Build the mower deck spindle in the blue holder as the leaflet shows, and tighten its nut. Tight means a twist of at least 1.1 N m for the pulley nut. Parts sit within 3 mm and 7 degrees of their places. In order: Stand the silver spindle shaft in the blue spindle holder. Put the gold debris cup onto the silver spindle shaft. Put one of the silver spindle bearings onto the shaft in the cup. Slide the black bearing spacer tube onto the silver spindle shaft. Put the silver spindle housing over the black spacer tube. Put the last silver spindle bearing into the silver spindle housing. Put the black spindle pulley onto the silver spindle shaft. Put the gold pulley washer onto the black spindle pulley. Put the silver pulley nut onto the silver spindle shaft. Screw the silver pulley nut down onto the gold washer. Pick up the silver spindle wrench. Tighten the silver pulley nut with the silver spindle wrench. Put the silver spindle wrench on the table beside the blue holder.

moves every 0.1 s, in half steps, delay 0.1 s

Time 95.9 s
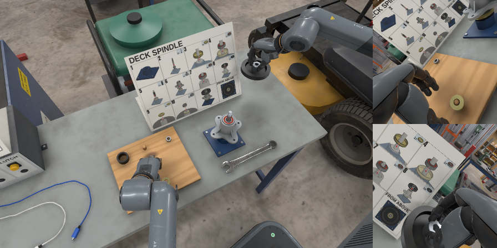C559 R565660415496600498447499585018t517530623i525563624m506566624r487542557e664615365 L474684317501600504503504400054t517489624i527418625m506418625r487460567e495629205

R455468414498474499500
R456460415498474499500e480502504
R456452417500474500500e478500505
R457450418499476502500
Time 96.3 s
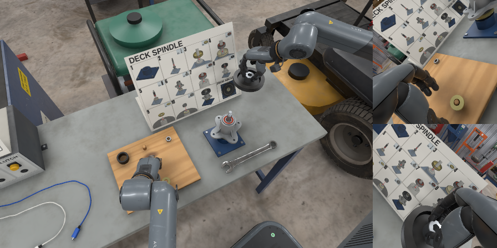C559 R555653396497600497431500572018t517530623i525563624m506566624r487542557e662615366 L474684317501600504503504400054t517489624i527418625m506418625r487460567e495629205

R458454420500476500500
R459462423500476500500
R462474426498480499500
R465486434500488500500
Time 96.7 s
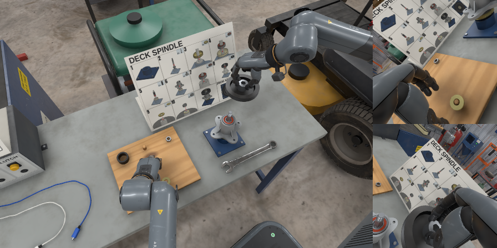C559 R545644379497600497419500558018t517530623i525563624m506566624r487542557e655613368 L474684317501600504503504400054t517489624i527418625m506418625r487460567e495629205

R469494441500492500500
R470500441499492502500
R472504442499494502500
R474506448500496500500
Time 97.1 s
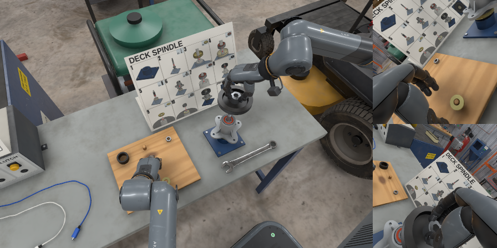C559 R537644365497600496415499552018t517530623i525563624m506566624r487542557e646614368 L474684317501600504503504400054t517489624i527418625m506418625r487460567e495629205

R482502463500496500500
R493500483
hold
R502496501
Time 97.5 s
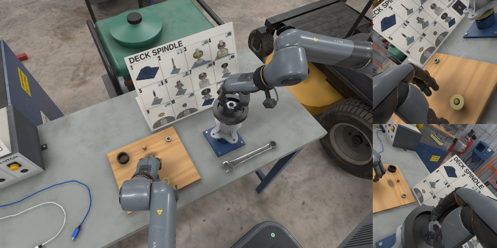C559 R535645360497600496414500551018t517530623i525563624m506566624r487542557e643614368 L474684317501600504503504400054t517489624i527418625m506418625r487460567e495629205

hold
hold
R502500496504488502500
R504504495507476503500
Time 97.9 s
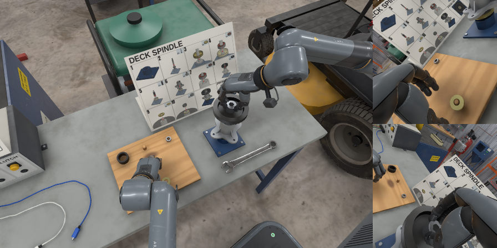C559 R535645360497600497412499548018t517530623i525563624m506566624r487542557e644614368 L474684317501600504503504400054t517489624i527418625m506418625r487460567e495629205

R506508496507478503500e517514497
R505512498504486502500
R504516497502494501500
R501518498
